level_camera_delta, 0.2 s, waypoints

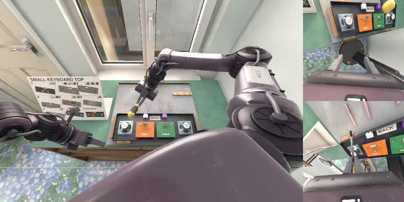R -69 540 361, -47 84 -25, 84 35 -41, 5. L -238 509 136, 42 91 2, 88 -40 -27, 67. Base. Head -30 55. Camera 733, 0 82 57, 100 0 0

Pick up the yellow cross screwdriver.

R473481464475528499495 L504462531528523493487 B500500500
